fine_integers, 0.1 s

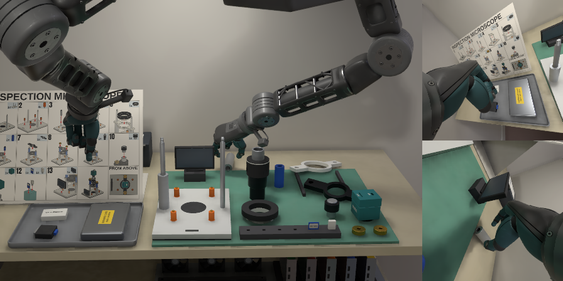R 362 -266 52, 31 -48 -82, 84 54 0, 27, tips 15 18 125, 16 76 126, 6 43 74, -10 40 66. L 375 231 199, 0 0 -100, -90 43 0, 0, tips 21 -44 80, 17 -48 125, 6 -43 75, -10 -40 66. Base. Camera -635 1030 701, 59 -72 -35, -77 -63 -1
36244,-26614,5216,12458,22665,-3814,2655,1549,1828,12461,1557,7619,12561,640,4347,7404,-1000,4024,6592,37522,23126,19924,-16774,26545,-9,0,2078,-4436,8006,1717,-4787,12453,574,-4320,7494,-1022,-3985,6589,0,0,0

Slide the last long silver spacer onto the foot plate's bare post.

36570,-26865,4516,12467,22668,-3812,2647,1547,1838,12461,1556,7614,12563,642,4348,7414,-998,4024,6601,37518,23114,19926,-16764,26551,-26,0,2076,-4446,7990,1715,-4780,12480,575,-4320,7486,-1020,-3986,6580,6,3,1
